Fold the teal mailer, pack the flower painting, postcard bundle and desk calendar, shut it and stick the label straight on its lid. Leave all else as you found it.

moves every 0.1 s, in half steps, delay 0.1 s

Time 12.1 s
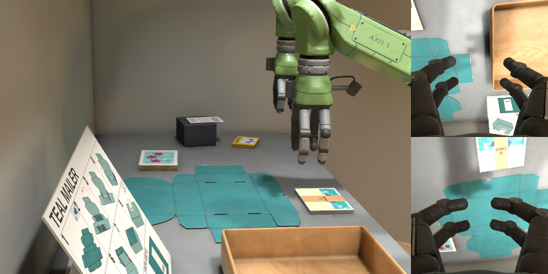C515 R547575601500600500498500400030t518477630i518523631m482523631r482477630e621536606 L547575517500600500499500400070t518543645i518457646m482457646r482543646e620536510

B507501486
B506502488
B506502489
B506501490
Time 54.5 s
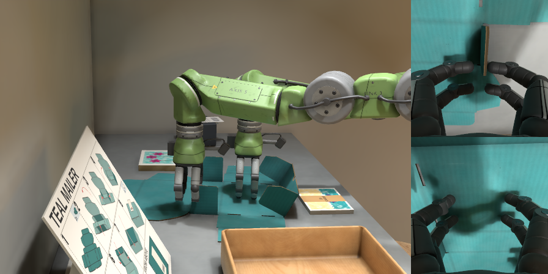C515 R525623593499600500493500400071t518457645i518544646m482543645r482456646e602565600 L489618562500600500492500400013t518516629i518487628m482487628r482514628e561552533

R500528500 Lt500498502i500502503m500502503r500498503
Lt500496500i500504501r500496501
R503528503 Lt500496500i500505500m500504500r500495500
Rr500502500 Lt500495500i500505500m500505500r500495500
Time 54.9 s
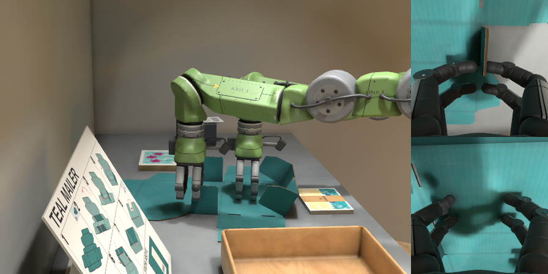C515 R525624593499600500493500400070t518457645i518543644m482543645r482456645e601565600 L490618562499600500492500400007t518513630i518490631m482489631r482510631e561552533

Rm500500501r500502501 Lt500496500i500505500m500505500r500495500
Ri500500502r500503501 Lt500496500i500504500m500505500r500496500
Lt500497498i500506496m500505497r500494496
Rm500500501 Lt500492493i500514489m500513490r500486489
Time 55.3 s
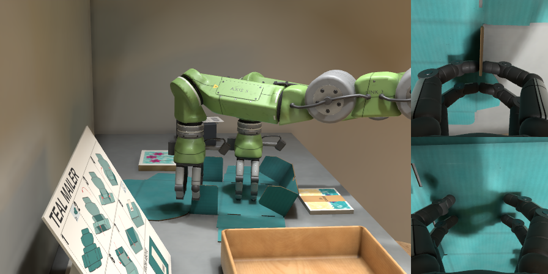C515 R525624593499600500493500400070t518457645i518543644m482543645r482456645e601565600 L490618562500600500492500400000t518509631i518493631m482493631r482506631e561552533

Lt500486489i500522482m500521483r500479482
Rt500500501i500499502 Lt500486489i500522482m500521483r500478482
Lt500485490i500523483m500522483r500477483
Rm500500501r500504502
Li500523482
hold
L499500502
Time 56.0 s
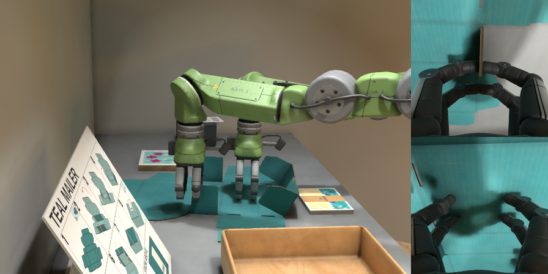C515 R525624593499600500493500400070t519457646i518544645m482543645r482456645e601565601 L490618562500600500492500400000t518508630i518494630m482494629r482504629e561552533

hold
Rt500500499r500504501
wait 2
L504496499
L509490499
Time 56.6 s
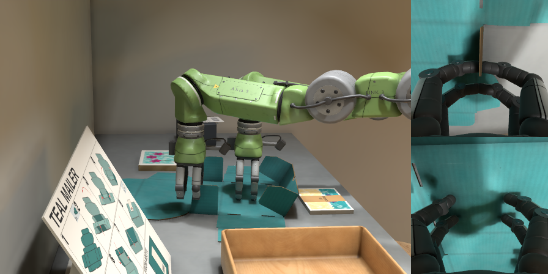C515 R525624593499600500493500400070t519458645i518544645m482543646r482456645e601565601 L490618562499600500492500400000t518508630i518494630m482494629r482504629e561552533

Ri500498501 L515488498499500504500
L521486500499500510500
Rm500499500 L527484500501500517500
Rr500505501 L534484498502502521500
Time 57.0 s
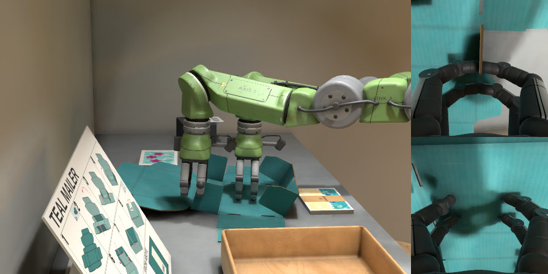C515 R524624593499600500493500400070t519457645i518544645m482543646r482456645e601565601 L492615562495600500493500400000t518508630i518494631m482494629r482504629e566555532

L539486497501502523500
L540492498501500523500
Ri500498502 L540498498501500523500
L540502498501500525500
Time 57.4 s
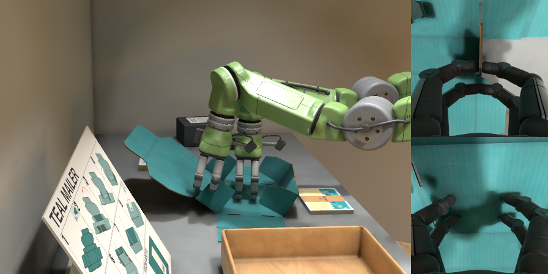C515 R524624593499600500493500400070t519457645i518543645m482543645r482456645e601565601 L499612561477597502493500400000t518508630i518494631m482494629r482504629e582565528

L540510500501500525500
L538518499503500524500
Rr500506501 L536526499501502523500
L534532498499502523500
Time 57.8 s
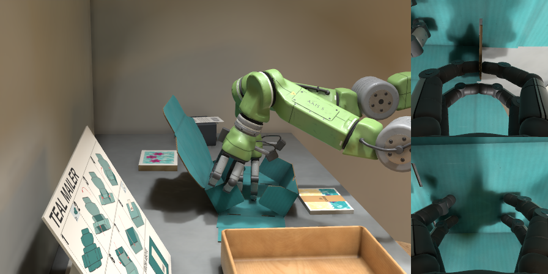C515 R524624593499600500493500400070t519457645i518543645m482543645r482456645e601565601 L507611561458591503493501400000t518508630i518494631m482494629r482504629e597574523

L530536499500500519500
R502522501t500503496i500496497m500497496r500506497 L521536498501500517500i500524480
R502492501t500507492i500491489m500492489r500510489 L510530501
R502456501t500512487i500487486m500489486r500513486 L504526501497502501500
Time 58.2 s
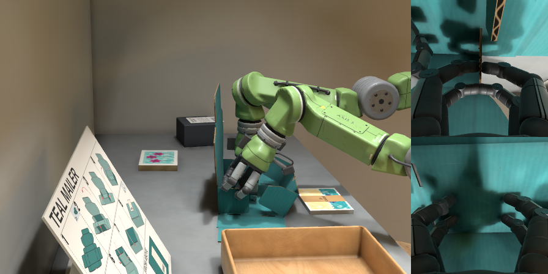C515 R525624593499600500493500400069t519458644i518543645m482542645r482456645e601565601 L512614560444583505493501400000t518508629i518494631m482494629r482504629e610580517

R497420501t500510489i500489488m500490489r500510488
R501416504t500507493i500490494m500490494r500509494
R506426523t500503498i500491498m500490498r500509498
R509444547t500502500i500495500m500495500r500505500
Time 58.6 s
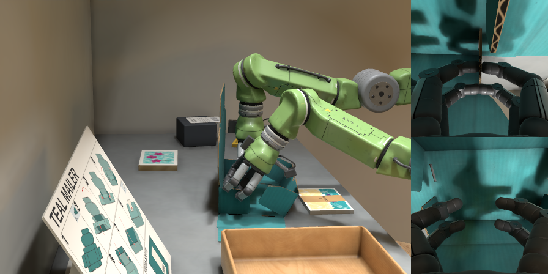C515 R525611593499600500493500400041t519471631i518528631m482529631r482471631e601559600 L513614560442582505493501400000t518508629i518494631m482494629r482504629e611580516

R512468569t500504500i500495500m500495500r500505500
R515488580t500506500i500496500m500495500r500505500
R517512574t500507500i500496500m500496500
R514534561t500504500
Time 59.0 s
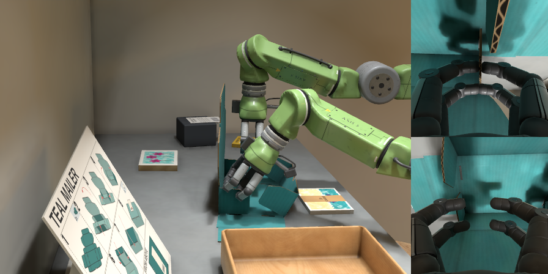C515 R528602606499600500493500400030t519475631i518521631m482522631r482478630e603556605 L513614560442582505493501400000t518508629i518494631m482494629r482505629e611580516

R510560536t500503500
R504576514t500500499i500497499m500497499r500503499
R502568501t500503498i500492497m500492497r500508497
R501550498t500500499i500499500m500499500r500501500
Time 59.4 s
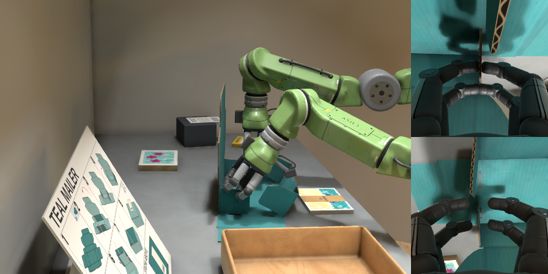C515 R530614614500600500493500400023t519480631i518519630m482519631r482481630e606562608 L513614560442581504493500400000t518508629i518494631m482494629r482505629e611580516

R500528500t500501501i500502501m500502501r500498501
Rt500500501
Rr500497501
R498500499
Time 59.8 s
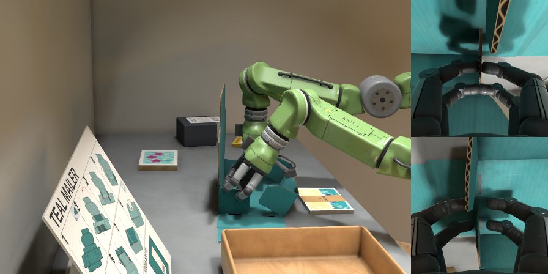C515 R530620614500600500493500400021t519481631i518518630m482518630r482482630e607565608 L513614560442581504493500400000t518508629i518494631m482494629r482505629e611580516

hold
hold
R502500501
hold
hold
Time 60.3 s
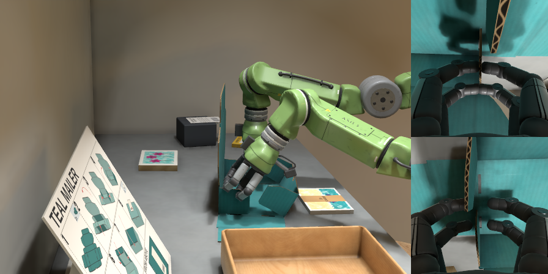C515 R531620614500600500493500400022t519481630i518518630m482519631r482481630e607565608 L513614560442581504493500400000t518508629i518494631m482494629r482505629e611580516

hold
Rt500506500i500495500m500495500r500505500
hold
Ri500495500m500495500r500505500
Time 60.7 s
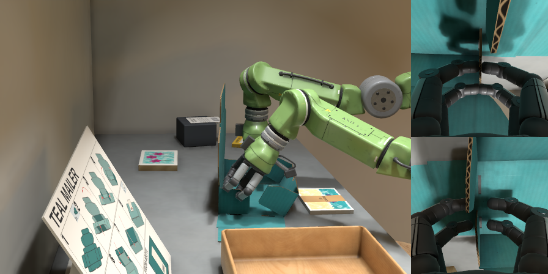C515 R531620614500600500493500400017t519484631i518517631m482517631r482483631e607565608 L513614560442581504493500400000t518508629i518494631m482494629r482505629e611580516

Rt500503500i500495500m500495500r500505500
Rt500502500i500495500m500495500r500505500
Rt500503500i500495500m500495500r500505500
Rt500503500i500495500m500495500r500505500
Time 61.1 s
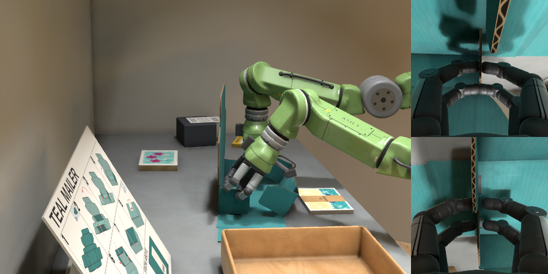C515 R531620614500600500493500400007t519488631i518511631m482511631r482489631e607565608 L513614560442581504493500400000t518508629i518494631m482494629r482505629e611580516

Rt500504500i500495500m500495500r500505500
Rt500504500i500495500m500495500r500505500
Rt500500499i500499499m500499499r500501499
Rt500504496i500492494m500491494r500508494
Rt500509493i500485489m500484488r500515488
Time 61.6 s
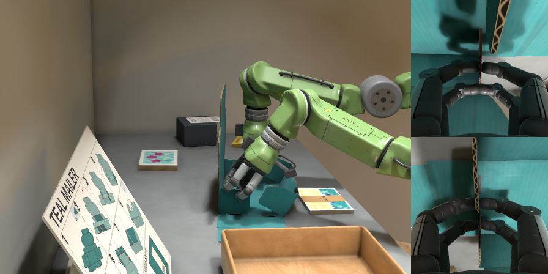C515 R531620614500600500493500400000t519491631i518507631m482508632r482492632e607565608 L513614560442581504493500400000t518508629i518494631m482494629r482504629e611580516

Rt500512491i500482486m500480485r500520485
Rt500511493i500483488r500519487
Rm500482487
hold
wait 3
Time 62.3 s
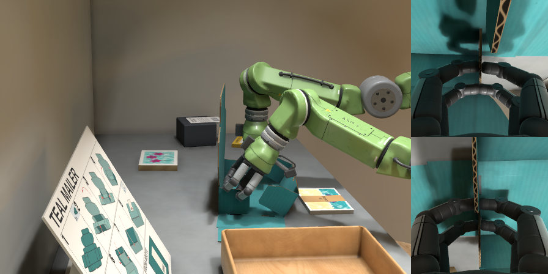C515 R531620614500600500492500400000t519492629i518506630m482507630r482492630e607565608 L513614560442582504493500400000t518508629i518494631m482494629r482505629e611580516

hold
R497504501
R496512501
R496520501
R494528500
R494536500
R494542500
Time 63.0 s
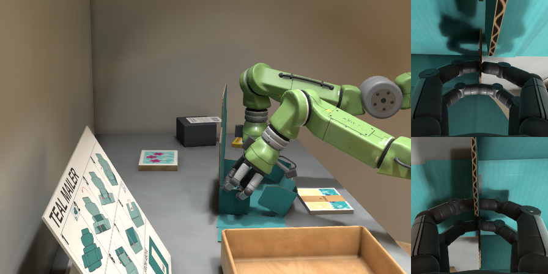C515 R530621614499600500493500400000t519492629i518506629m482507630r482492630e606566608 L513614560442581505493500400000t518508630i518494631m482494629r482504629e611580516

R497548501
R500552500
R503556499
R506554500
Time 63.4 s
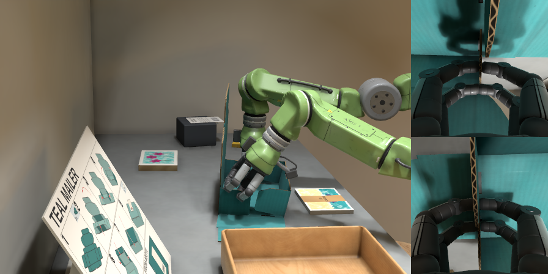C515 R529625614498600500492500400000t519492629i518506629m482507628r482492628e606567608 L513614560442581505493500400000t518508630i518494631m482494628r482505629e612581516

R508546500
R509538499
R509536499499500502500
R509532499501500517500
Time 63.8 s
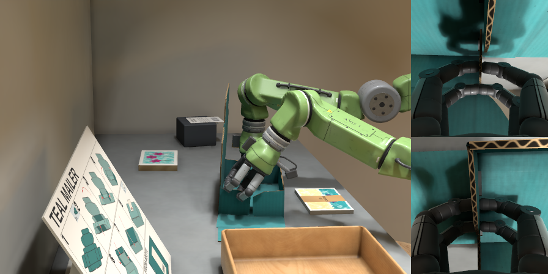C515 R528628614497600500492500400000t519492629i518506629m482507627r482492628e606568608 L513614560442581505493500400000t518508630i518494631m482494628r482505629e611581516

R509530499502500528500
R509528499503500532500
R508526500502500528500
R508528500502500515500
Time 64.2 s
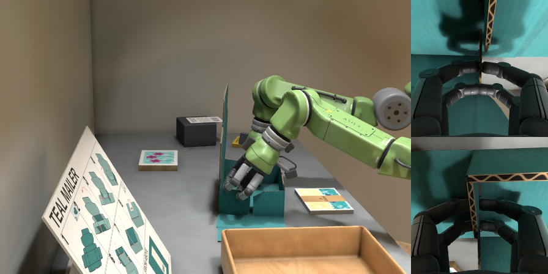C515 R528627614479598501493500400000t519491627i518506627m482506630r482492631e617574607 L513614560442581505493500400000t518508630i518494631m482494629r482505629e611580516

hold
hold
L497502501500500500500
hold
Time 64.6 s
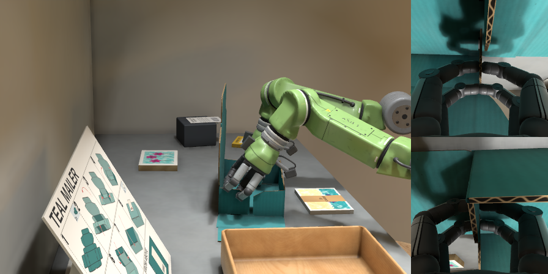C515 R528627614473596502493500400000t519491627i518506627m482506631r482492632e620575607 L513614560442582505493501400000t518508630i518494631m482494629r482505629e611580516

hold
hold
L499500502500500500500
hold
Lm500521484
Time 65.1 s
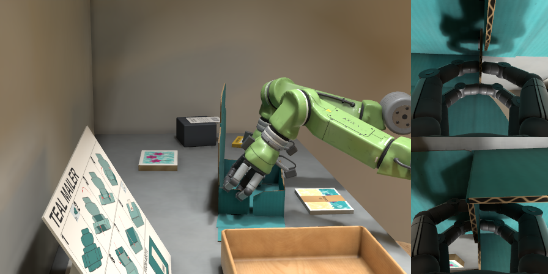C515 R528627614473596502492500400000t519491627i518506627m482506631r482492631e621575607 L513614560442581505493501400000t518508630i518494631m482495629r482504629e611580516

Lm500520484r500479484
Li500523482m500519485r500481484
Rt500513494i500480489m500479483r500523482 Lt500493496i500512493m500508494r500491494
Ri500479488m500478482r500523481 Lt500501500i500501500m500497500r500503500
Rt500514493i500479487 Li500499500m500496500r500504500
Lt500502500i500498500m500495500r500505500
Lt500502499i500498499m500496500r500504500
Lt500503499i500497499m500496500r500504500
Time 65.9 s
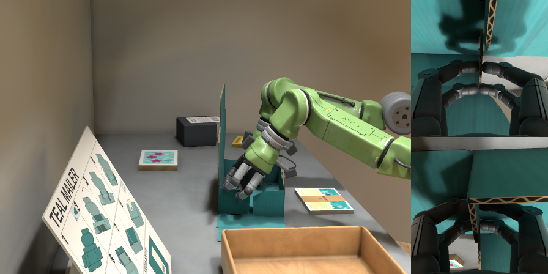C515 R528627614473596502493500400000t519491627i518506627m482506630r482492631e621575607 L513614560442581505493501400001t518510630i518493631m482491629r482508629e611580516

Lt500509500i500489499m500491501r500510501
Lt500513501i500485500m500487501r500515501
Lt500516502i500482500m500484501r500517501
Lt500510502
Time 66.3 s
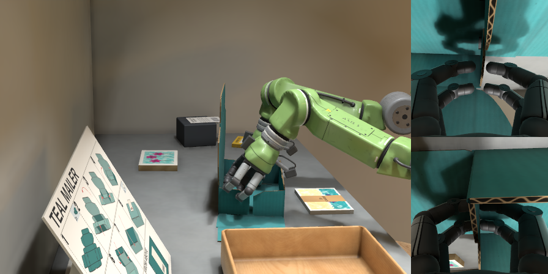C515 R528627614473596502493500400000t519491627i518506627m482506630r482492631e621575607 L513614560442581505493501400018t518518630i518484630m482483630r482517630e611580516

Li500493500
hold
Lt501500499
Lm500500501
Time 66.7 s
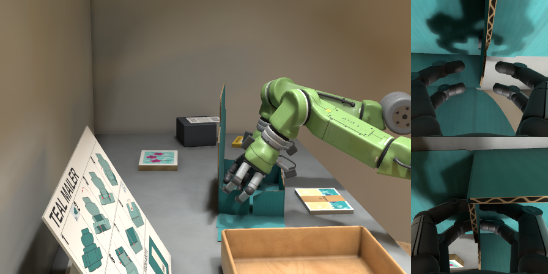C515 R528627614473596502493500400000t519491627i518506627m482506630r482492631e621575607 L513614560442581505493501400040t518528632i518472631m482471630r482529630e611580516

Lm500501500r500499500
hold
Lm500501500
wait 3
L513490498498502485500
L533472496500502466500
L538464493502502448500
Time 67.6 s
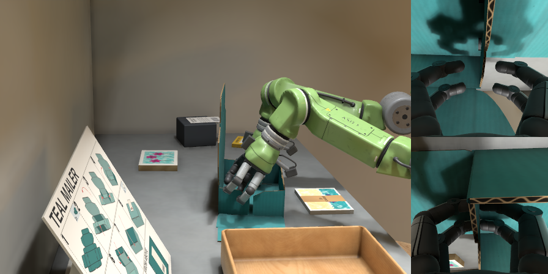C515 R528627614473596502493500400000t519491627i518506627m482506630r482492631e621575607 L514613560445584505492501400040t519528631i518472631m482472631r482528630e611579516

L529470488504502434500
L516476469506504435500
L510484440507504444500
L506494414507502463500
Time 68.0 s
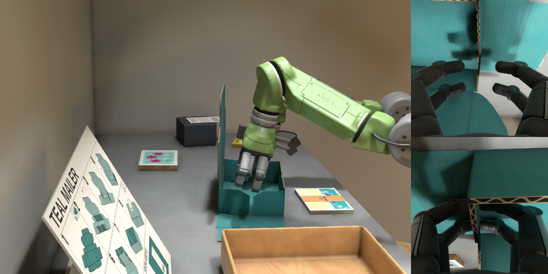C515 R528627614473596502493500400000t519491627i518506627m482506630r482492631e621575607 L522607557484598508492507401040t519528631i518472631m482472631r482528630e598568520

L499504395508502481500
L497526396506500494500
L497550409505500497500
L497562434
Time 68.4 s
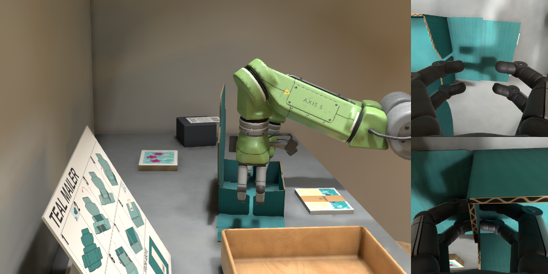C515 R528627614473596502493500400000t519491627i518506627m482506630r482492631e621575607 L523609536501599515492515401040t519528631i518472631m482472631r482528630e596564513

L497558461
L497540482
L500518494
hold
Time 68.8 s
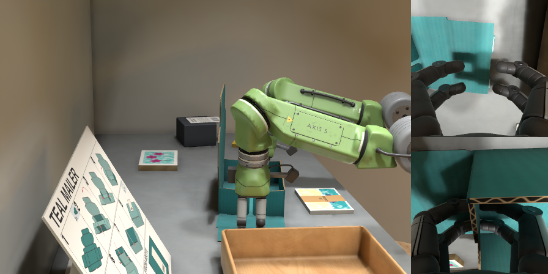C515 R528627614473596502493500400000t519491627i518506627m482506630r482492631e621575607 L522620526502599516492516402040t519528631i518472631m482472631r482528630e597570510

hold
hold
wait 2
L499500504
hold
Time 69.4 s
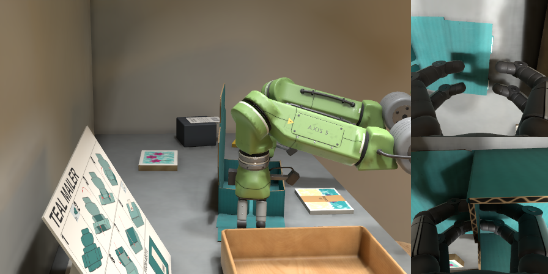C515 R528627614473596502493500400000t519491627i518506627m482506630r482492631e621575607 L522621526501599516492516402040t519528631i518472631m482472631r482528630e597570510

hold
L499504502
L499522504
L498540506
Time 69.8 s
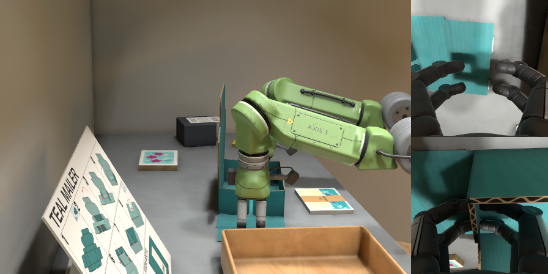C515 R528627614473596502493500400000t519491627i518506627m482506630r482492631e621575607 L522621526501599515492516402040t519528631i518472631m482472631r482528630e597570510

L500538506
L500526508
L502514515
L503508524
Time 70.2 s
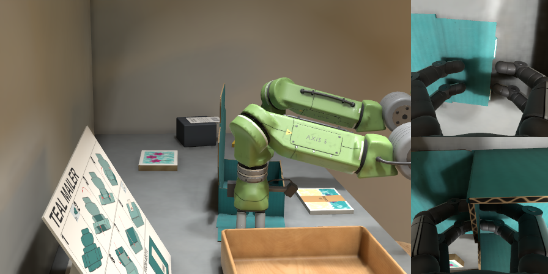C515 R528627614473596502493500400000t519491627i518506627m482506630r482492631e621575607 L522627527501599515492515401040t519528630i518472631m482472631r482528630e597573511

L504508528
L504508528t499499501r500499501
L503508524t499498501r500499501
L502508520t500493498i500505498m500505498r500492498
